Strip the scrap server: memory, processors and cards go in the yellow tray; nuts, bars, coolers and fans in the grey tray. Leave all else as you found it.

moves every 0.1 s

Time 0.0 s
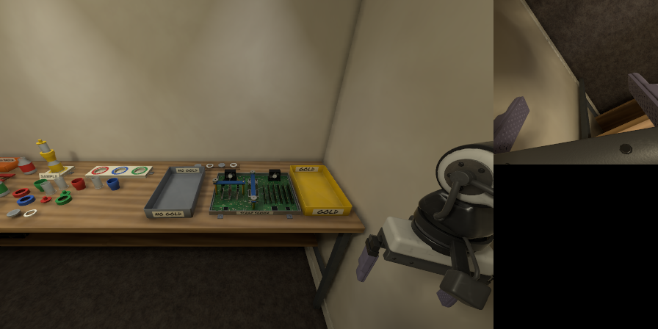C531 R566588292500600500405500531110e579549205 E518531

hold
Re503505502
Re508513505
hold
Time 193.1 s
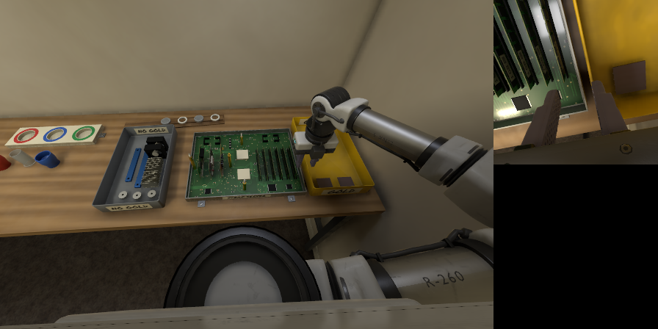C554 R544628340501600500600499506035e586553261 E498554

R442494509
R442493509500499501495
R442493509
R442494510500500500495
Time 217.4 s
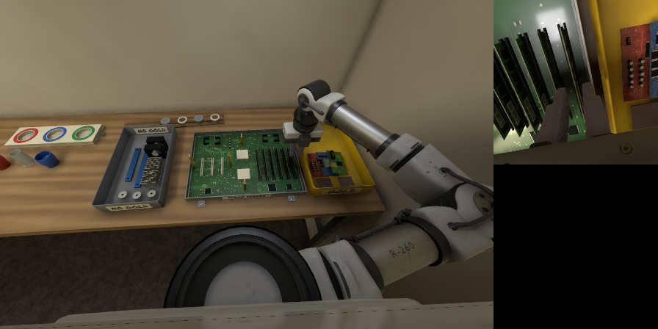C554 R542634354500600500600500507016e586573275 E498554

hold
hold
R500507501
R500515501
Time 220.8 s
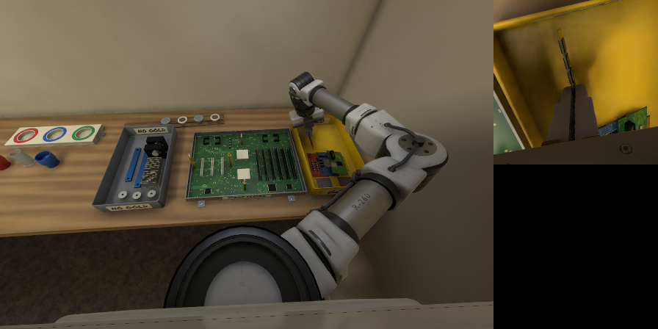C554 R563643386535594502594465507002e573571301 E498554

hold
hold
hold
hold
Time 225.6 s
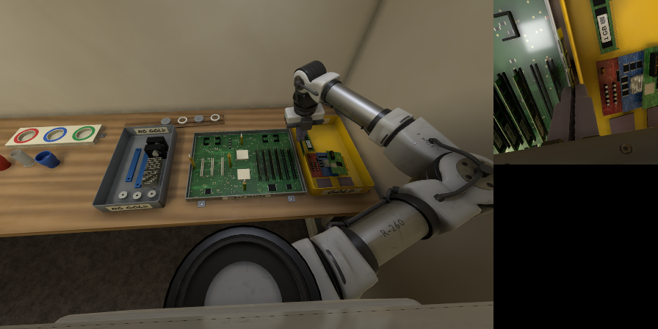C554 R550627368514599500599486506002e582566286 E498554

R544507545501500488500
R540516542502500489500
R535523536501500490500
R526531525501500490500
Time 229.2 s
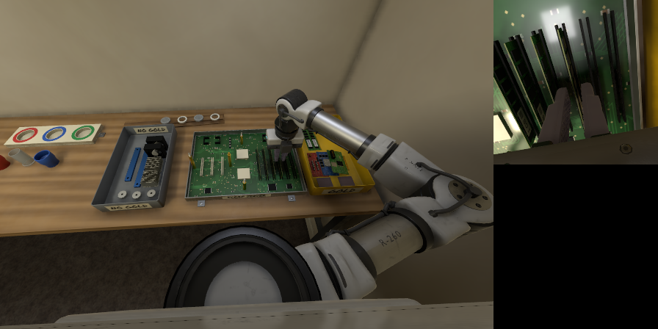C554 R530640353501600500600500507014e584576281 E498554

R500510500
R500505500500500501500
hold
hold
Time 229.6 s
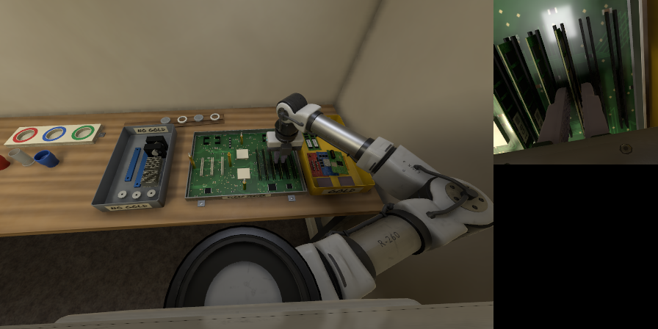C554 R530642353500600500600500507014e584578281 E498554

R500499500500500500486
hold
R500500500
hold
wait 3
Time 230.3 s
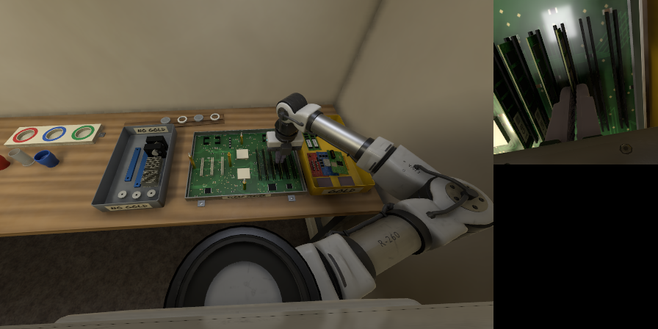C554 R529642353500600499600500507003e584578281 E498554

hold
hold
hold
R500493500
R501486500
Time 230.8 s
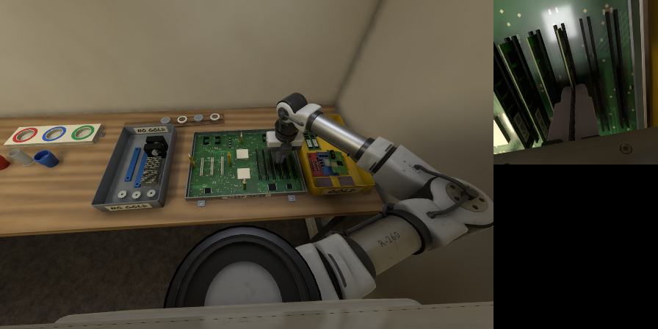C555 R529642353499600499600501507002e584577281 E498554

R501476501
R504466503501500498500
R514464510501500496500
R525474519500500494500
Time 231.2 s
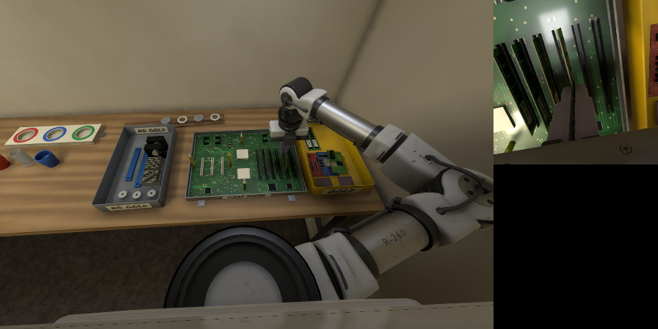C554 R533631356503600500600497506002e584571282 E498554

R536482529500500492500
R543489534501499490500
R547495537501500490500
R548499538501500490500
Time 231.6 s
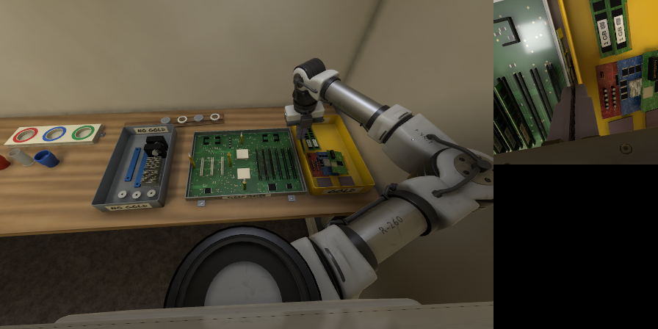C554 R550627370515599500599485506002e581565287 E498554

R548504538501500490500
R546509536501500490500
R541517532501500491500
R534525526501500491500
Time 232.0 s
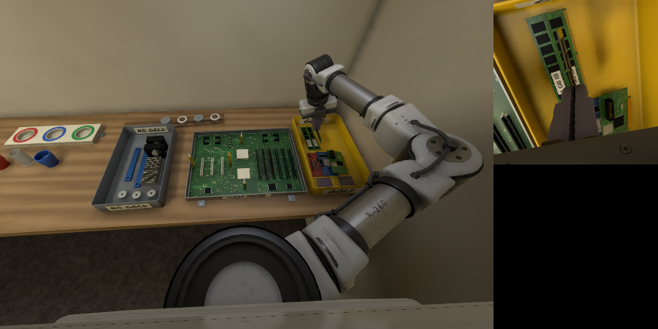C554 R568631383527596500596473506002e576565295 E498554

R523532518501500492500
R513533510501499494500
R505527504
R502518501501500499512
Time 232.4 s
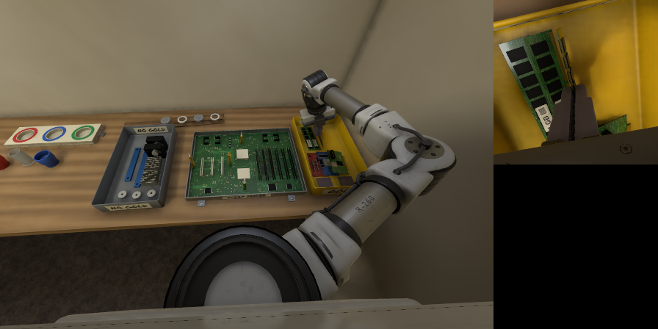C554 R573643387534594501594466507002e574570299 E498554

R500508500
hold
hold
hold
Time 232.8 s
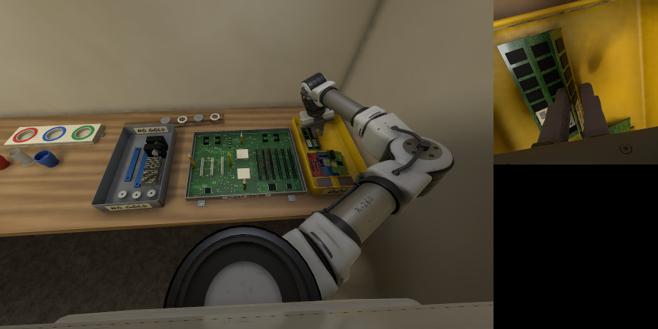C554 R573644387534594502594466506014e574571299 E498554

hold
hold
hold
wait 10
R500491500e501499499
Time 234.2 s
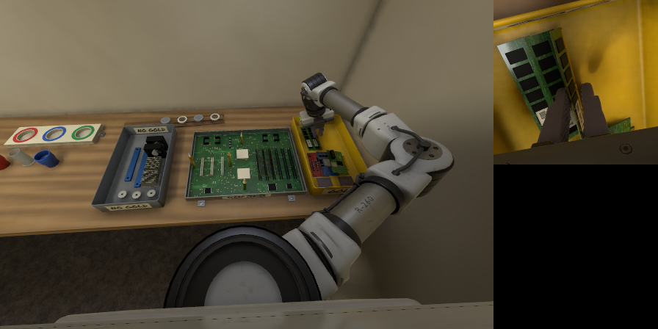C554 R573644387534594502594466506014e574572299 E498554

R499482499
R493473495500500502500
R485471490500500504500
R473473482499500507500
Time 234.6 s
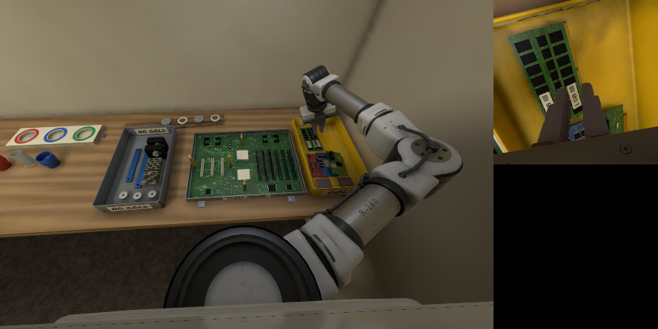C554 R570636385532595502595468506014e576569297 E498554

R463481475499500508500
R457491470499500509500
R454497468499500509500
R453501467499500509500
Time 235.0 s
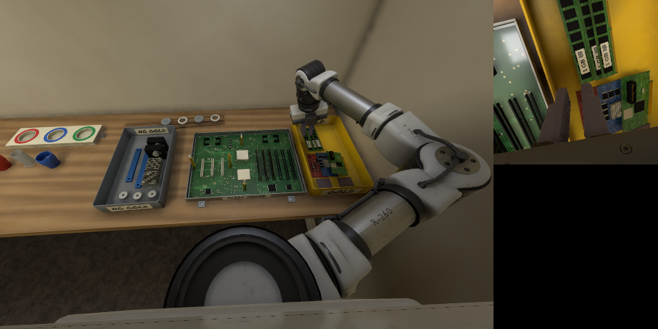C554 R554631374520598501598479507014e579567291 E498554

R453501467499500509500
R453501467499500509500
R453501468499500509500
R456504470499500509500e503514494
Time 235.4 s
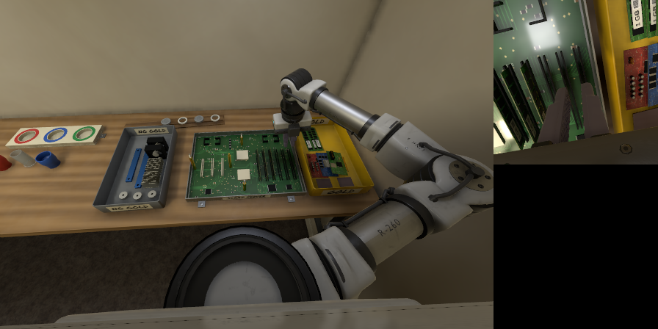C554 R535631361509600501599491507014e582569286 E498554

R461506473499500508500
R473509481499500506500
R485510490499500504500
hold
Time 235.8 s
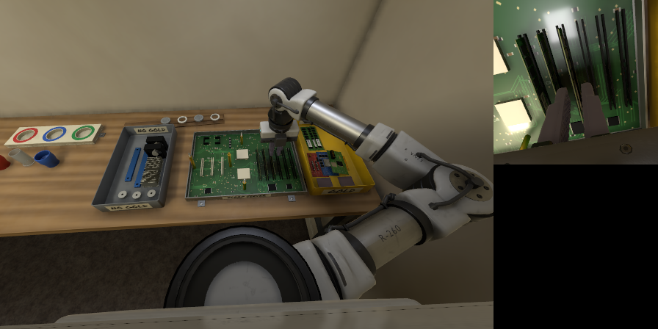C554 R524632353501600500600499507014e583573284 E498554

R498504499
hold
hold
hold
R501507501
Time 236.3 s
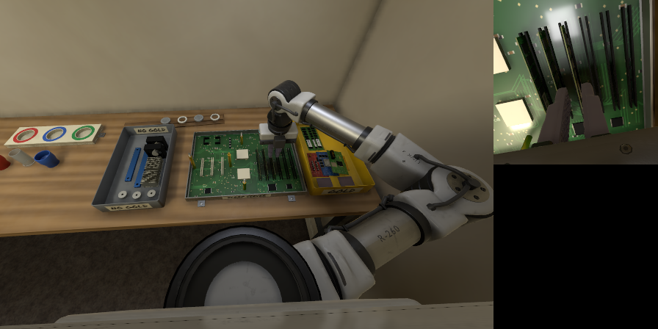C554 R523633353500600500600500507014e582574284 E498554

R501515501
R500520500
R500519500
R500515500
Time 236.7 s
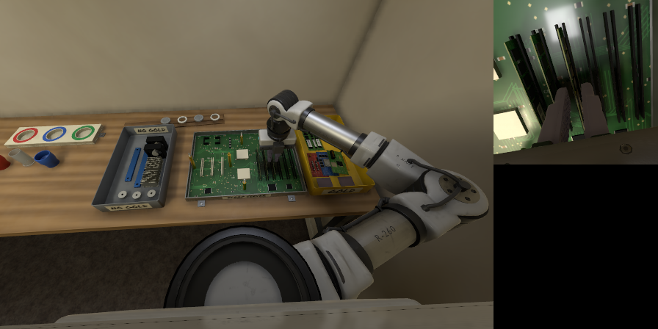C554 R523641353500600500600500507014e582577284 E498554

R500510500
R500505500
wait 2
R500500500500500500486
hold
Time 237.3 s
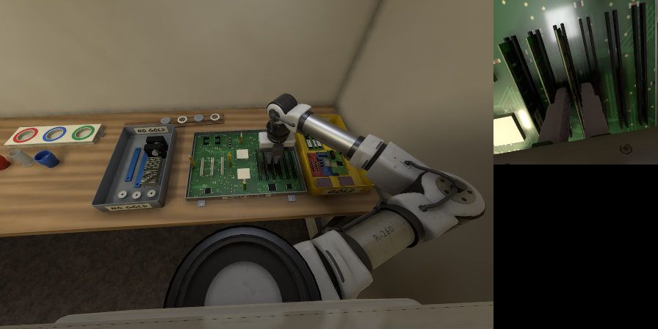C554 R523643353500600500600500507014e582578284 E498554

hold
hold
hold
hold
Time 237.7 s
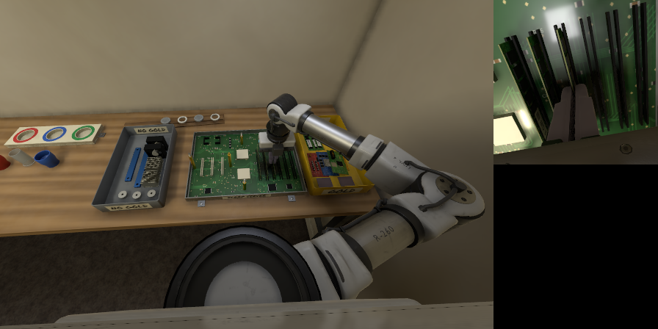C554 R523643353500600500600500507002e582578284 E498554

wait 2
R501493500
R501486500
R501477500
R503467502501500499500
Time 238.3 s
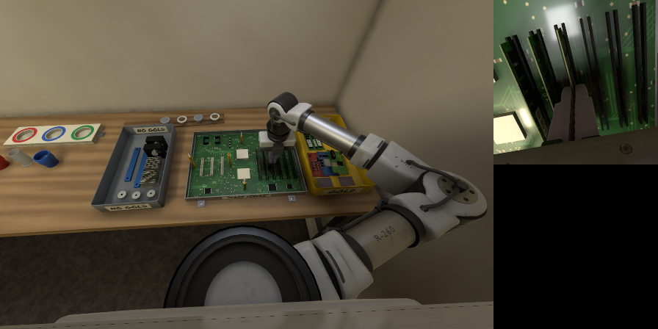C555 R523641352499600499600501507002e582577283 E498554

R513462508501500496500
R523473515500500495500
R536482524500500493500
R544488528501500493500
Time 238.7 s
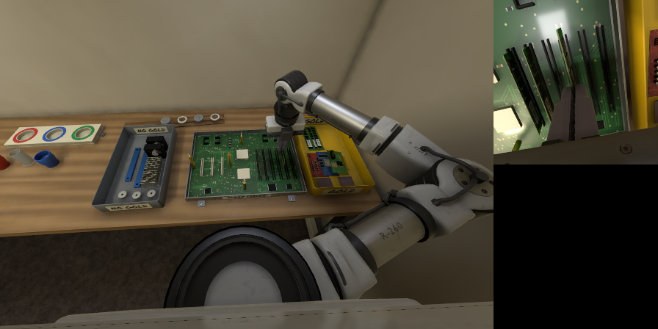C555 R532628358506600500600494507002e582569285 E498554

R549494530501500492500
R550497532501500492500
R550499532501500491500
R550500532501500491500
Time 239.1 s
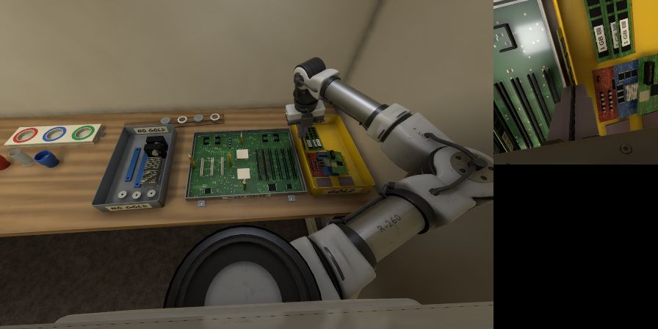C554 R552627371516599500598484507002e580565288 E498554

R549504532501500491500
R548509531501500492500
R543518527501500492500
R536525523501500492500
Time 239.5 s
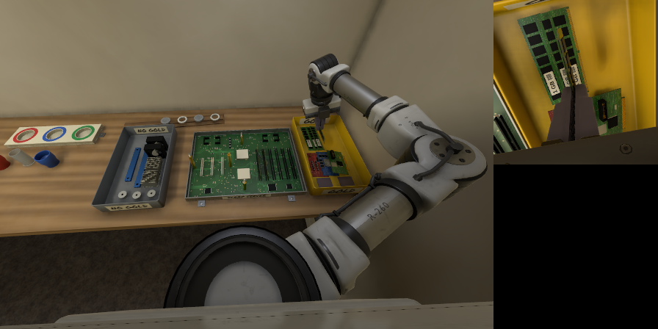C554 R571630383527596501596473507002e577566295 E498554

R524531516501500493500
R513532509501500495500
R505527503e499517504
R501517501501500499512
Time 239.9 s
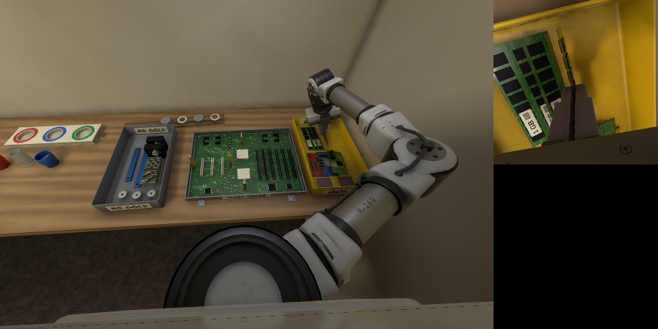C554 R578642387534594501594466506002e575572298 E498554

R500508500
hold
hold
hold
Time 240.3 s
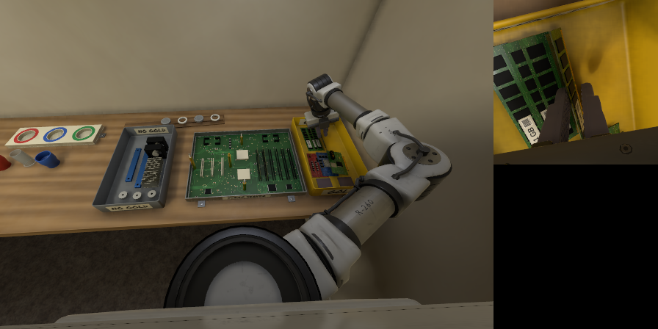C554 R578645387534594502594466506014e575574298 E498554

hold
R500490500
R498479499
R489469494500500502500
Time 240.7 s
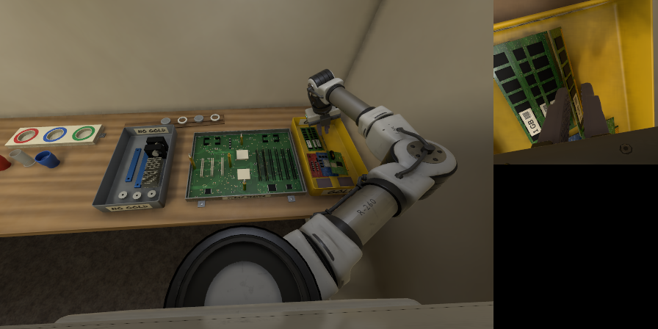C554 R577640387534594502594466506014e575572298 E498554

R476468487499499505500
R462475479499499508500
R453484473499500509500
R448494469499500509500
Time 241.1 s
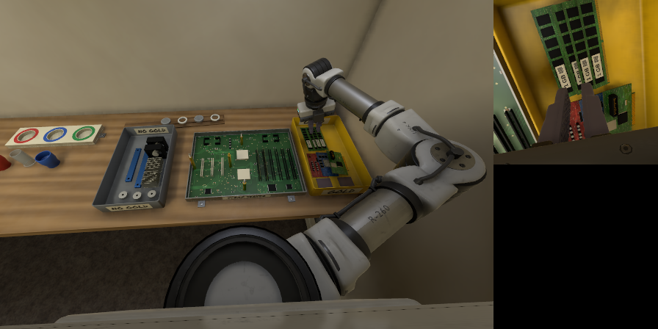C554 R562630378524597502597476507014e578567293 E498554

R446499468499500508500
R445501468499500509500
R445501468499500509500
R445501469499500509500e504511494
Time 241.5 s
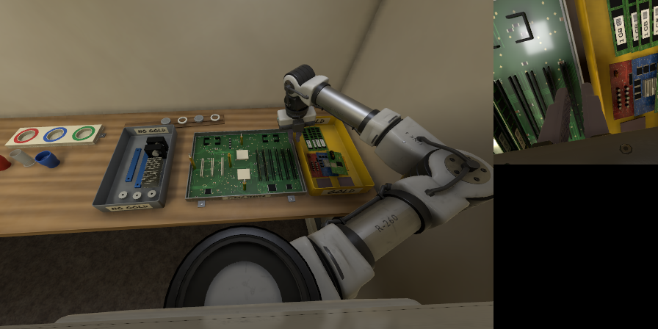C554 R540630366513599501599487507014e580568288 E498554

R445502469499500509500
R447503470498500509500
R453505473499500508500
R467509481499500506500
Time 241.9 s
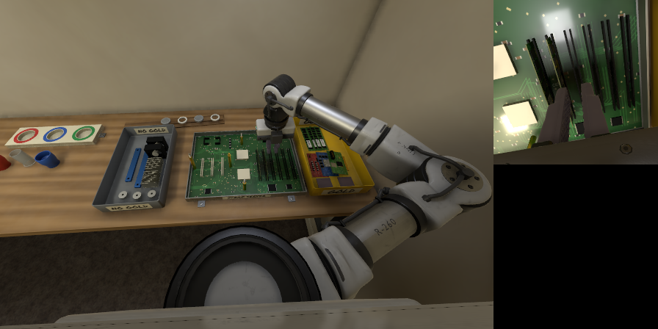C554 R520631354502600501600498507014e581572288 E498554

R482512490
R493509497
R497504499
hold
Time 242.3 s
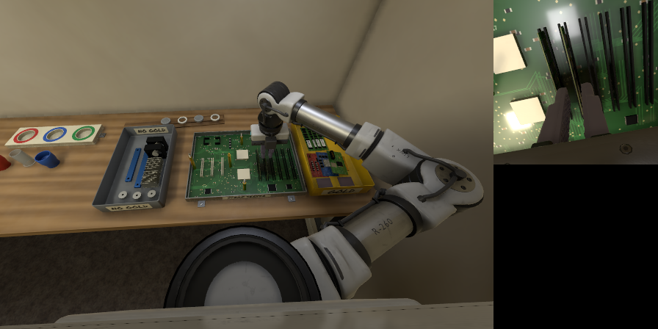C554 R517634353501600500600499507014e581574288 E498554

hold
hold
R501507501
R500514500500500501500
R500519500
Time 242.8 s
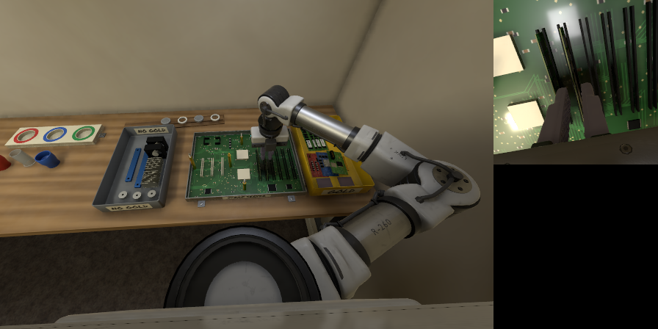C554 R517637353500600500600500507014e581575288 E498554

R500519500
R500515500
R500510500
R500505500
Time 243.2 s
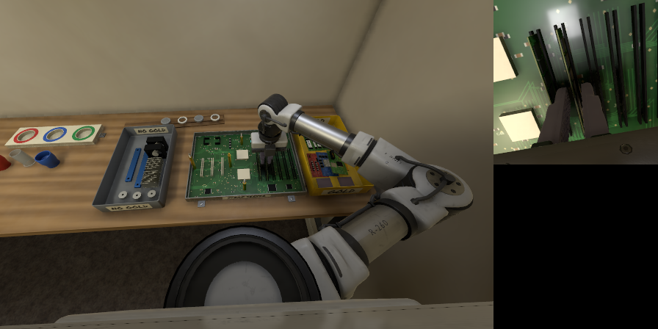C554 R517643353500600500600500507014e581579288 E498554

hold
hold
R500500500500500500486
hold
hold
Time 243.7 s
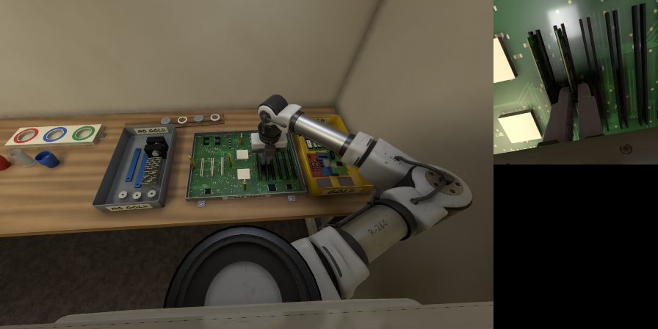C554 R517643353500600500600500507003e581579288 E498554

hold
hold
hold
R501493500
R501487500
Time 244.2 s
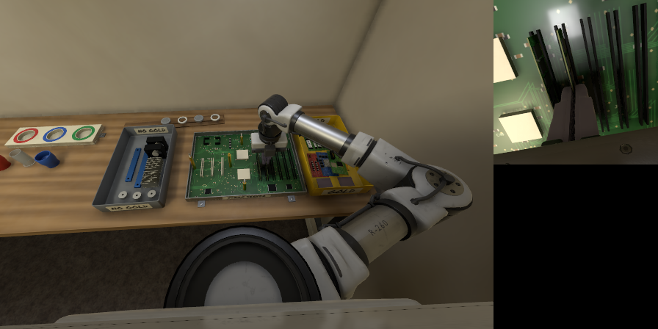C555 R517643352499600499600501507002e581579288 E498554

R501478500
R503468501e501488500
R512461506501500497500
R523472512500500495500
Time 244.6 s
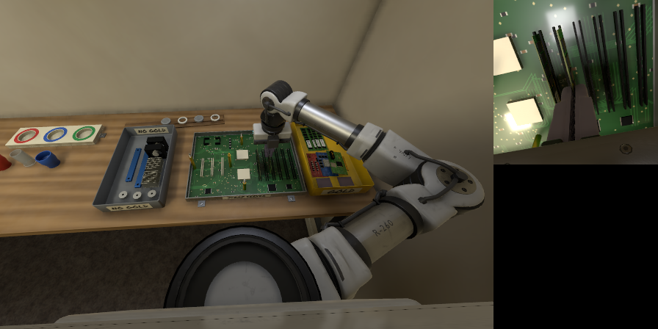C554 R520632354502600500600498507002e581575288 E498554

R535482520500500494500
R545488524500500493500
R550493527501500493500
R551497528501500493500
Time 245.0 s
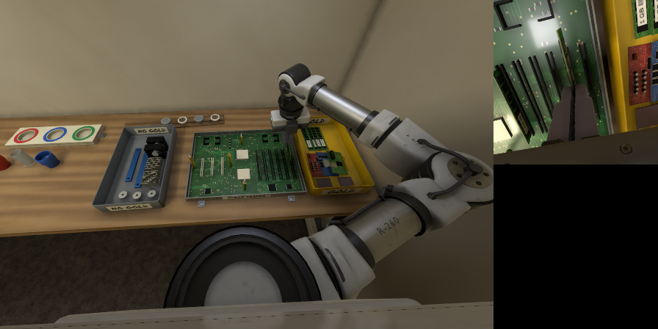C554 R538628364510599500599490507002e581568288 E498554

R551499528501500493500
R551498528501500492500
R551499528501500492500
R552500527501500493500
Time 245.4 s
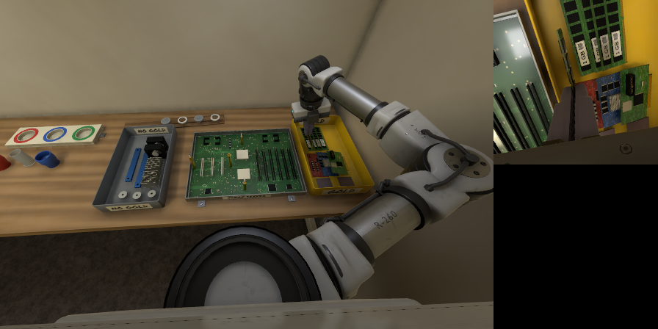C554 R559627375520598500598480507002e579566290 E498554

R551504527501500493500
R550509527501500493500
R544520524501500492500
R536528520501500493500
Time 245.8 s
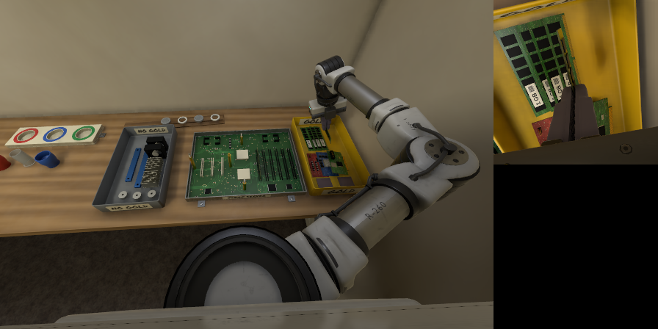C554 R578633385529596501595471507002e577567295 E498554

R524532513501500494500
R513531508501500496500
R505524503
R501516501501500499512
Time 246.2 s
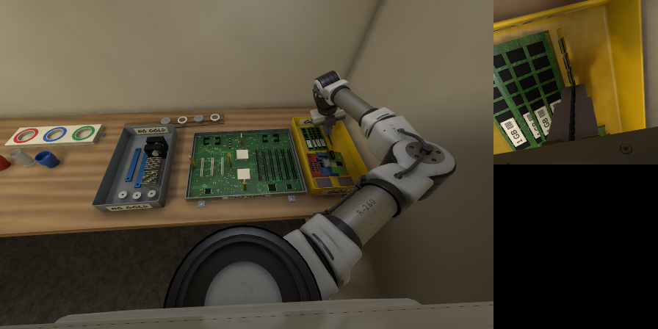C554 R583643387534594501594466507002e575572298 E498554

hold
R499503500
hold
hold
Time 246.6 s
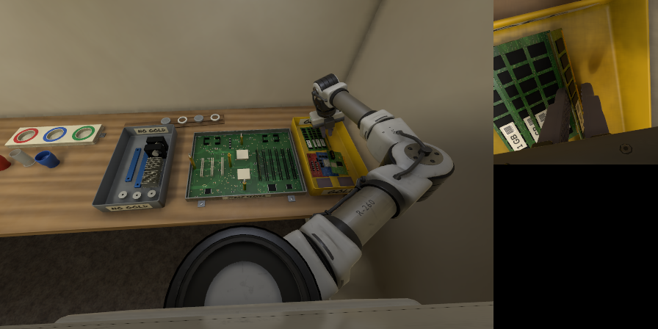C554 R582645387534594502594466506014e575573298 E498554

hold
R500490500
R498479499
R489469495500500502500e503487494
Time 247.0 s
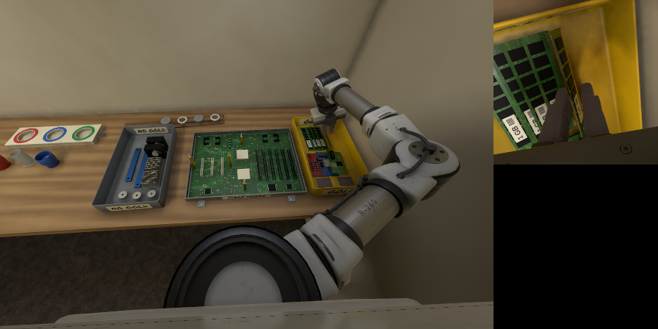C554 R582639387534594502594466506014e575571297 E498554

R477468489499500505500e505489490
R463474482499500506500e506491489
R453484476499500507500e507493487
R446494473499500507500
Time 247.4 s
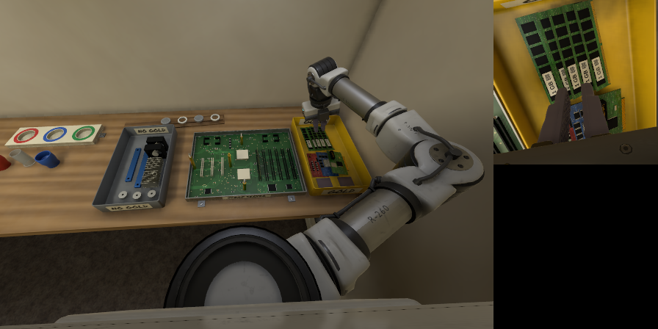C554 R567630380526597502596474507014e578568293 E498554

R446499472499500508500
R445501472499500508500
R445502472499500508500
R444501473499500508500
